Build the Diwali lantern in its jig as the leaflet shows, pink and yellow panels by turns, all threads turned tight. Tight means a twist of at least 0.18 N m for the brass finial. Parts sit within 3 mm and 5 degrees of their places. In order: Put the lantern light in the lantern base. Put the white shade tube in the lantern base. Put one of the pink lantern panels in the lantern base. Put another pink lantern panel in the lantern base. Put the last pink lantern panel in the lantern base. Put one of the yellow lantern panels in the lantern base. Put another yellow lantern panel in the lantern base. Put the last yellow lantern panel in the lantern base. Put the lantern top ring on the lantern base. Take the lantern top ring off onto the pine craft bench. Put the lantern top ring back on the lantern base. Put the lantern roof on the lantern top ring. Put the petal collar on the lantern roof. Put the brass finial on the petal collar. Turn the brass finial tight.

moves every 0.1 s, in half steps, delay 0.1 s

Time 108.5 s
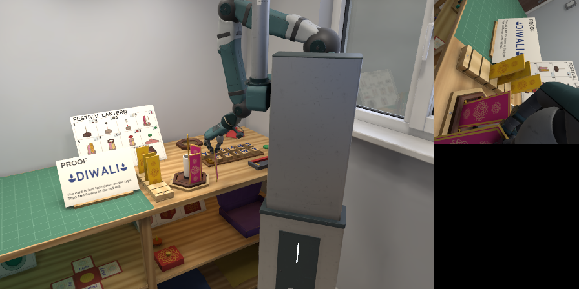C522 R496638581502593536400500505000t515540625i522553626m504555625e513500570

hold
hold
hold
hold
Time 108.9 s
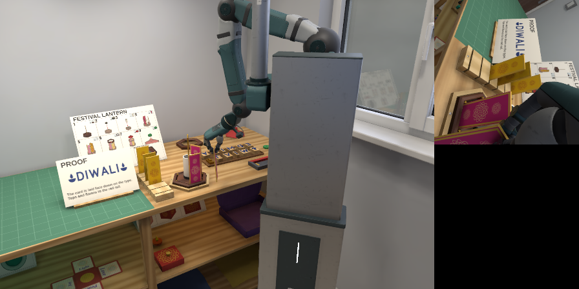C522 R496638581502593536400500505000t515540625i522553626m504555625e513500570

R485494483498494496500
R468488462497488495500
R446482444495482494500
R429478437496480496500
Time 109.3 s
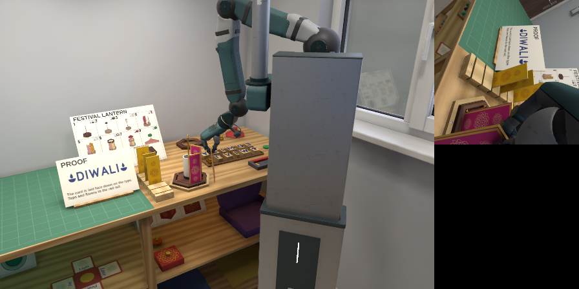C522 R489636575502594535400503497000t515540625i522553626m504555625e512496564

R416474439495484498500
R409472442494488501500
R401476453492492502500
R399486467492496502500
